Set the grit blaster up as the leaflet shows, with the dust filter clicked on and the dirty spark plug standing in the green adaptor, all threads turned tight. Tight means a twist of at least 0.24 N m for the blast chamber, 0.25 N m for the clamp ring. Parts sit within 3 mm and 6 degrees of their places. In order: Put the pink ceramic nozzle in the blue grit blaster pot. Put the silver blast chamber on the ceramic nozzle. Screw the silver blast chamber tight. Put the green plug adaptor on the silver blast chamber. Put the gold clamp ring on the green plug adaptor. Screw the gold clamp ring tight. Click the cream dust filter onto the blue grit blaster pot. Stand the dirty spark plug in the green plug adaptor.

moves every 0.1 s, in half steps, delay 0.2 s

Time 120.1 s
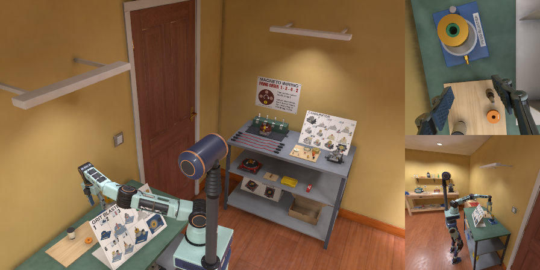C529 R348831629505599514593501463072e412761563

R478510474506464498500e499506467
R478510474504464499500e502504467
R479510476506462501500
R477508477506464501500
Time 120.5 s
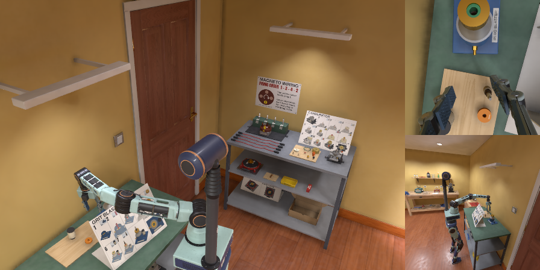C529 R344833623502598519599500490066e411762555

R476508475506464501500
R474510476506462501500
R474510476506462501500
R475510478507464503500
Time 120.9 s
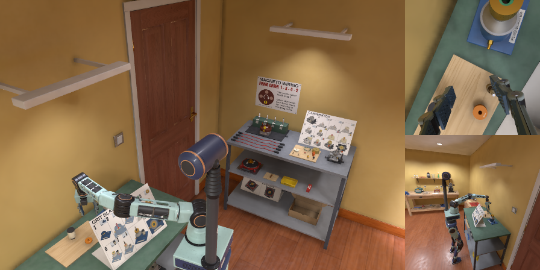C529 R339835618495597523598500518066e412762549

R474510479507464503500
R474510479507464503500
R472510480505464504500e500506483
R472510483505464504500e499504491
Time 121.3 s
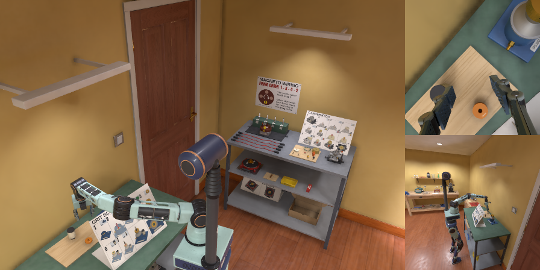C529 R333837613487596525589500546066e412761544

R471512486505464504500e501498497
R470512484503462505500
R470512484503462505500
R469510487503464505500
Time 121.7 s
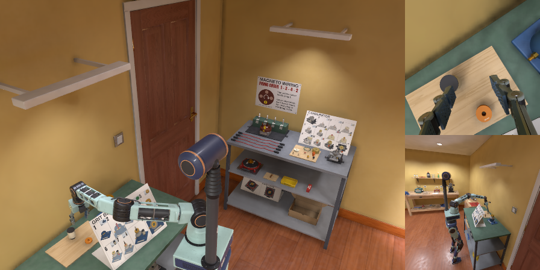C529 R327840609478595524573500569066e413761542

R469510487503464505500
R469510490503464505500
R471510489502466506500
R476508492502472506500
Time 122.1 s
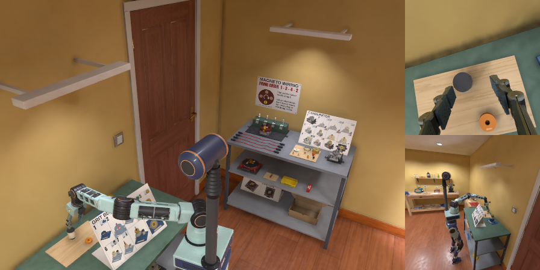C529 R320843606469593518550499587066e412761544

R483506497502480503500
R492504498501490502500e499508503
hold
hold
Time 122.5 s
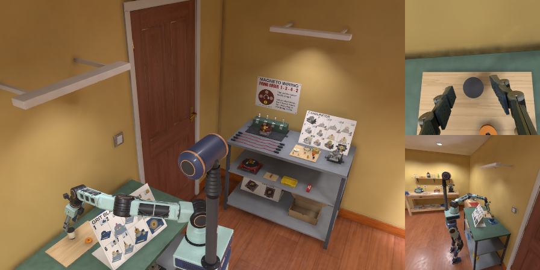C529 R315844604463592513530499595066e412761548

hold
R500518500
R499536498
R500544500
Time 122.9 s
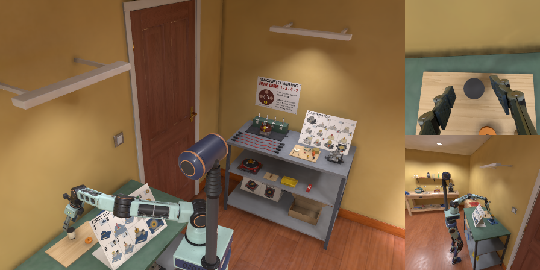C529 R314845604462592512529499596066e412762548

R500542500
R500538500
R497530499
R500518500
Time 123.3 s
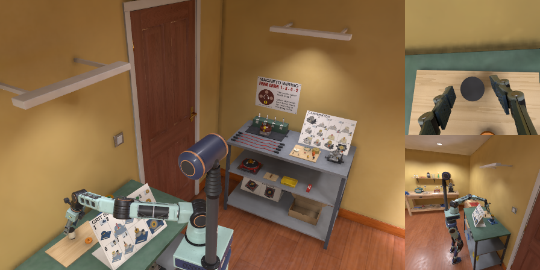C529 R314853604463592512529499596066e411766548

hold
hold
R500500500500500500460
R500500500500500500460
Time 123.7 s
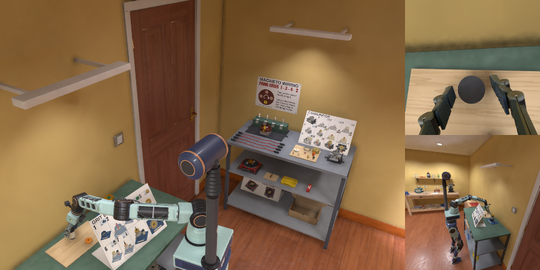C529 R314858604462592512529499596066e411768549

R500500500500500500460
R500500500500500500460
R500500500500500500460
R500500500500500500490
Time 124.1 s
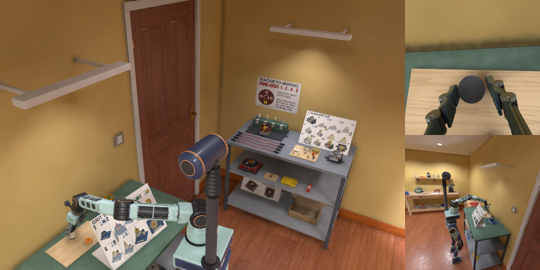C529 R314858604462592512529499596045e411768549

R500498500500500500490
R500482500500500500490
R500462500
R502452499e503478493
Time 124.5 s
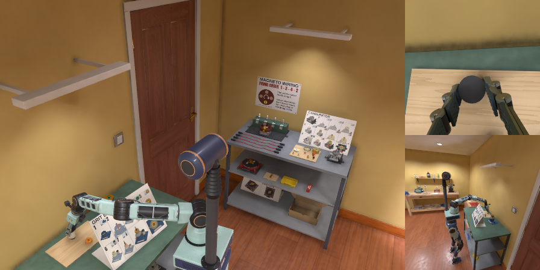C529 R314857604462592512529499596042e411768549

R502458499e501484494
R500476500
hold
R498500501
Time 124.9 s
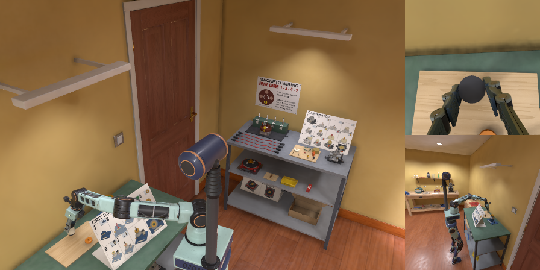C529 R314849604462592512529499596042e412763548

hold
R502496503
R510484515500498500500
R522470529500494500500
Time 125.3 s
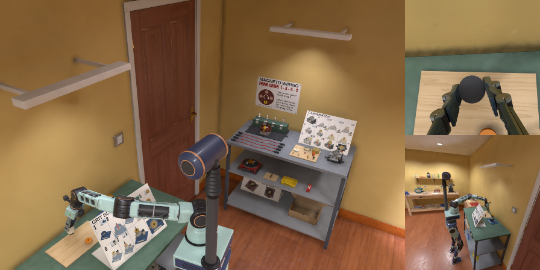C529 R314848604462592512529499596042e412763548

R538454549500492500500
R547446562499492498500
R550442567499492498500e511454531
R554444572500490500500e512456533
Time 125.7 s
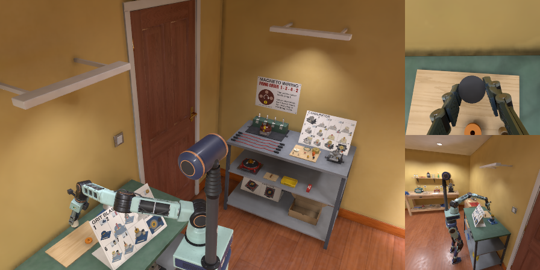C529 R320840612461592511525499597042e413756549

R557446573500490500500e513458537
R557450577500490500500e515462543
R558454579501490497500e516468549
R557460577499490498500e519474550
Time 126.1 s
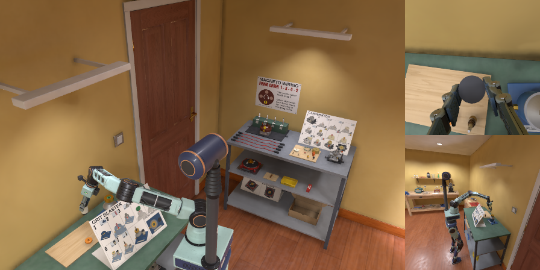C529 R332828628461592507518500598042e416746557

R558462579500492500500e519476553
R561464579500492500500e518480555
R562468581502490499500e520484559
R561472582500490500500e521492563
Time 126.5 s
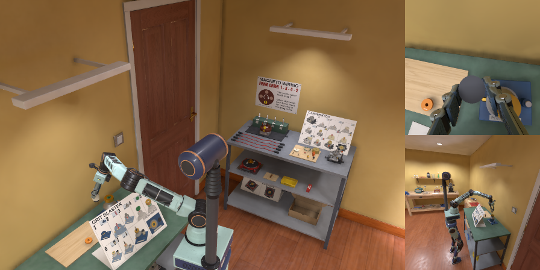C529 R345819646460592504511500599042e419740568

R561480582500490500500
R561494582500490500500
R555526574501492502500
R543556560501492502500
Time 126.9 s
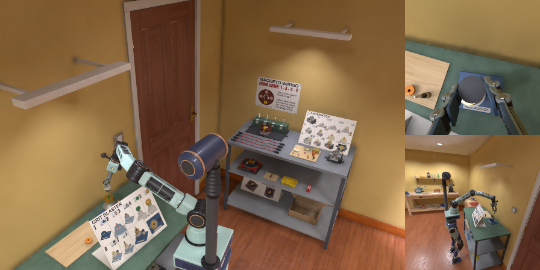C529 R359813664461592501503500600042e424738582

R526582535500490500500e498546540
R510590515502492499500
R503580505503494501500
R501554502501496502500
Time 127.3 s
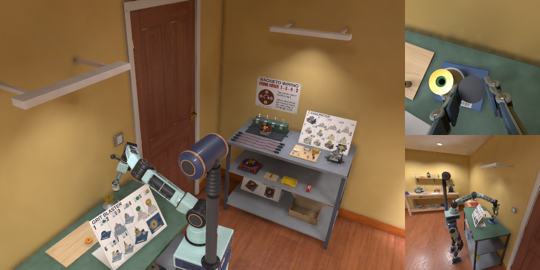C529 R367827675460592498495500600042e427744595

R500528500500498500500
hold
hold
hold
